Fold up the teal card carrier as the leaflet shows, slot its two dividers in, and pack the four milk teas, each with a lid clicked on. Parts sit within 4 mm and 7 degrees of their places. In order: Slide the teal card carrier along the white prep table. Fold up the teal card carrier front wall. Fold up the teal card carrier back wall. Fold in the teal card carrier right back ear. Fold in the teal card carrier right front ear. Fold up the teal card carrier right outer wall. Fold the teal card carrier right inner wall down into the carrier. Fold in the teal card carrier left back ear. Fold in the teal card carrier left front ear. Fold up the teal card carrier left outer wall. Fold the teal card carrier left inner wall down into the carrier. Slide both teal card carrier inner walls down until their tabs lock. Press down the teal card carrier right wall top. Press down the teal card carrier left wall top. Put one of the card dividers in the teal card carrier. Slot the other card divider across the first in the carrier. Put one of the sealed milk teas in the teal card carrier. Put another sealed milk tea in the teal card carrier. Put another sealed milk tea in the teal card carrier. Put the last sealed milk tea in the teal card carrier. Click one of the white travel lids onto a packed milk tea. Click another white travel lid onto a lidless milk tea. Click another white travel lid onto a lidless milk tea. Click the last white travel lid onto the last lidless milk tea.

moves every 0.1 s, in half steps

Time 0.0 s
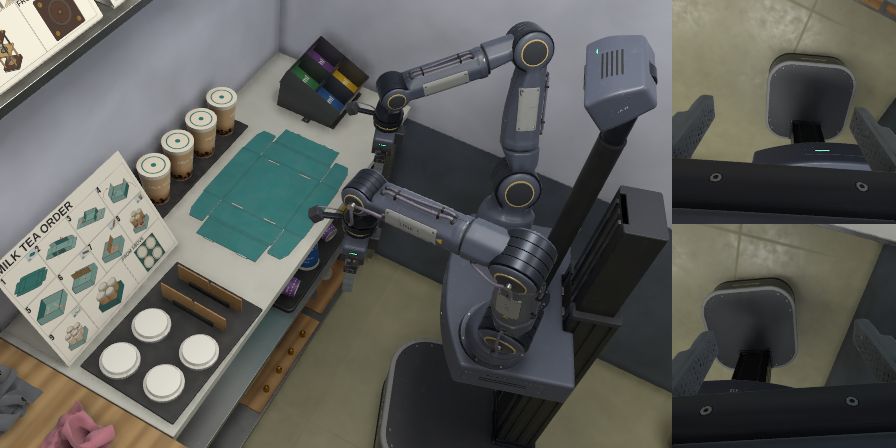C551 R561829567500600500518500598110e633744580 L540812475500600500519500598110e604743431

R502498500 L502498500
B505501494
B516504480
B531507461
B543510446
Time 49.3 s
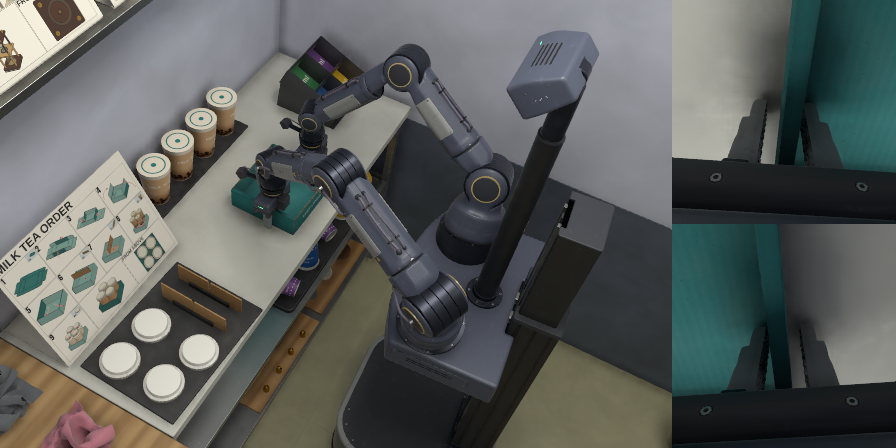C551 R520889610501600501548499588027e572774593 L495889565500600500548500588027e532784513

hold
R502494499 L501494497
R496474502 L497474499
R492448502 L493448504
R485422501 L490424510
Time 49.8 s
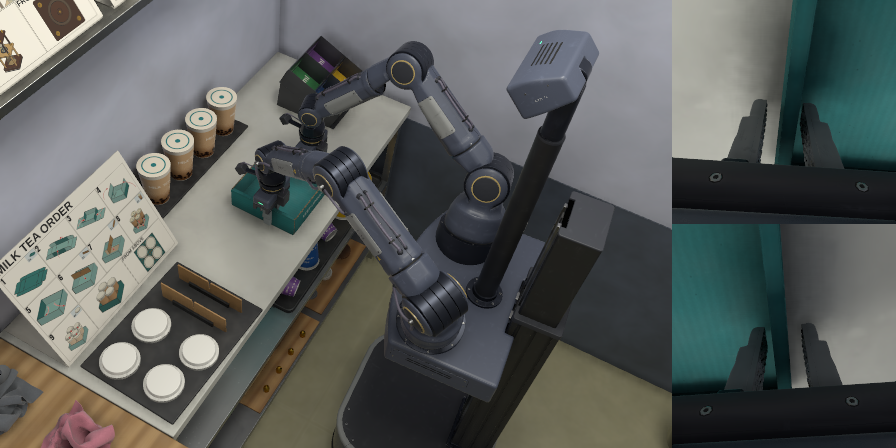C551 R519884610501600501548499588027e574771593 L494884566500600500547500588027e532781512

R478420498 L488420516
R468450492 L490450528
R466492484 L493492533
R477516487 L497518524
R491520496 L498520508
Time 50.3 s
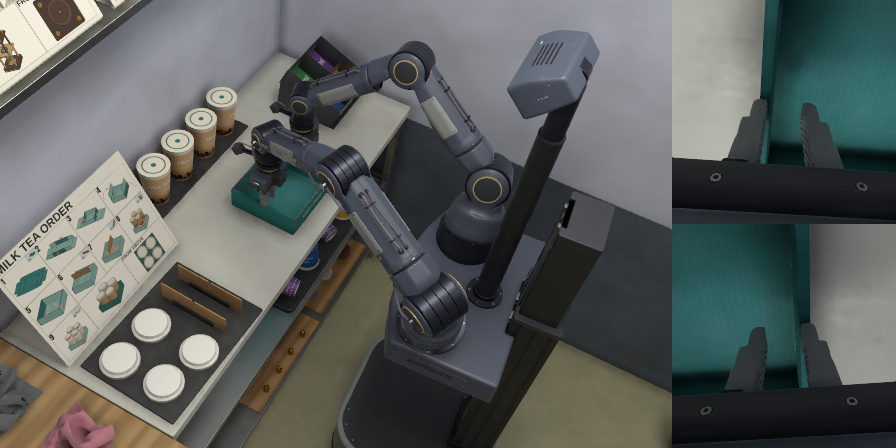C551 R512875609501600501548499588028e573770590 L492875572501600499547500588027e533783514

R499522498 L502522499
R502528499 L501528497
R502528499 L501530497
hold
hold
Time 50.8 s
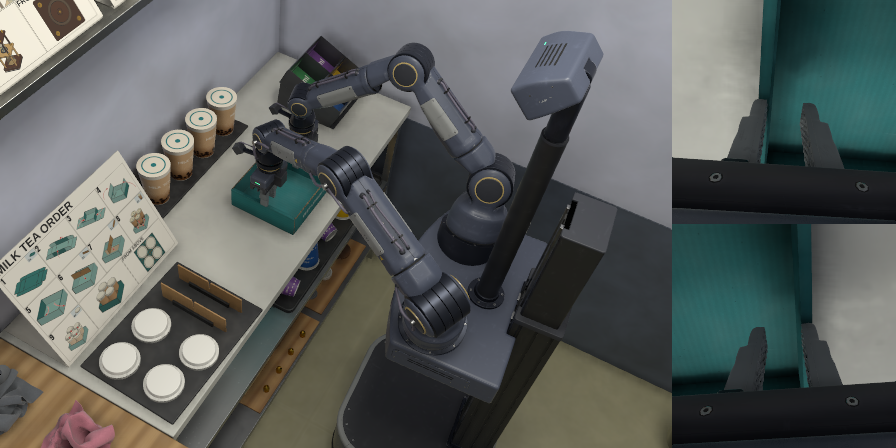C551 R512875608501600502548498588028e572771590 L492875572499600500547501588027e533784515

hold
hold
R503504501 L503498496
R506478499 L505466493
R512444493 L520426487
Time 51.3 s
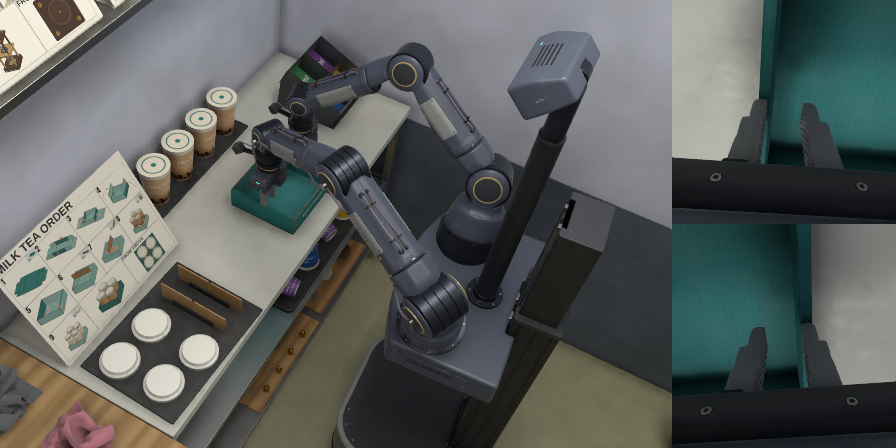C551 R512874609502600501548498588027e573770590 L492873572500600499547501588027e534782514

R525414487 L540398476
R543414475 L563402466
R558430469 L571422459
R566440462 L570438460
R566446462 L557450467
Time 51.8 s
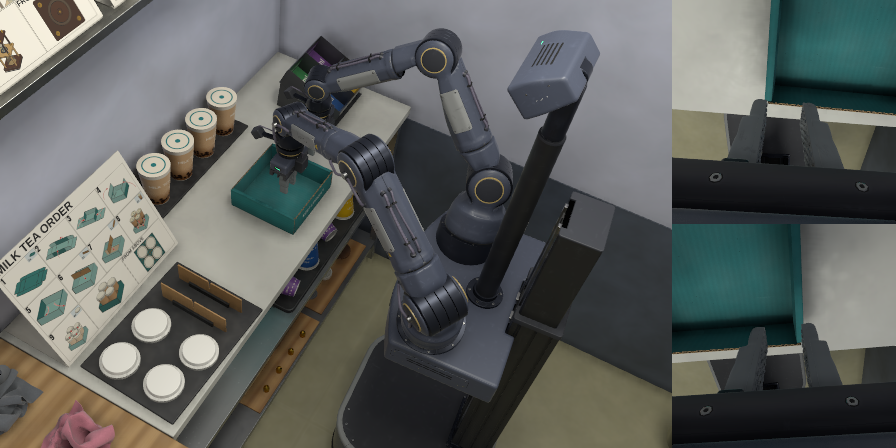C551 R523855603500600501548499588027e588756586 L506852564500600500547500588027e544762502

R561454465 L535470481
R549464473 L514488492
R526480486
R511492494
L501500497
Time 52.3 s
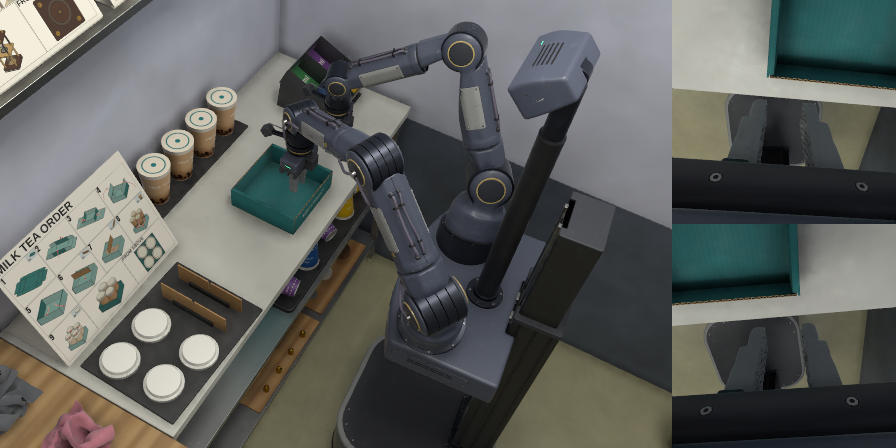C551 R533848598501600501548499588027e599749583 L511848562500600500547500588027e546758499

hold
hold
hold
R503498496
hold
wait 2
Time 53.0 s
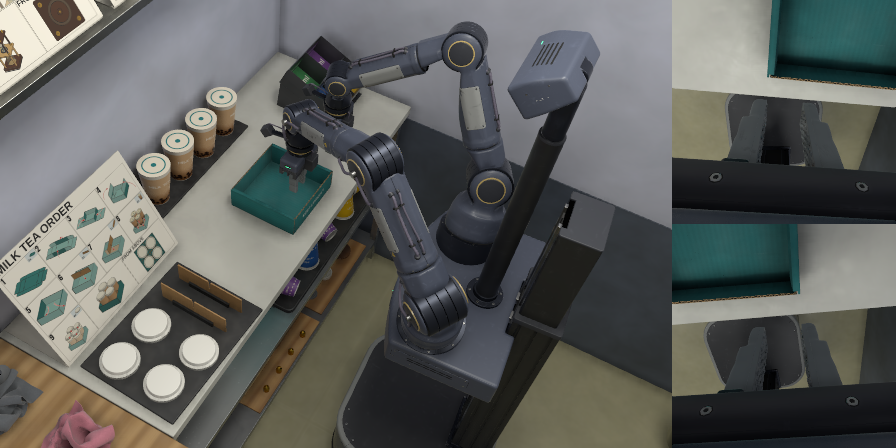C551 R533848597501600501548499588027e599749583 L511848562500600500547500588027e546758499

B504501501
B515505504
B530511507
B544516510
B551519512
